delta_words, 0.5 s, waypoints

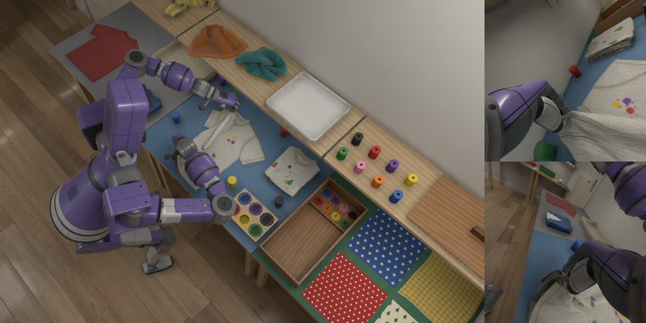R -268 1530 860, -8 100 -1, -31 -2 95, 0, tips 16 43 122, 20 59 125, 4 58 125, -12 52 122. L -37 1529 1090, 14 98 14, -99 14 2, 0, tips 15 -45 121, 19 -58 125, 4 -58 124, -13 -55 122. Base. Camera 2353, 1 88 47, 100 -1 0

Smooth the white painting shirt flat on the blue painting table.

R right 27 up 41 near 26 tipnear 1 cw 3 tipleft 3t503524488i500481492m501491496r500500499 L right 26 up 44 near 28 tipaway 4 tipright 4t504478488i501517493m501506497r500500500
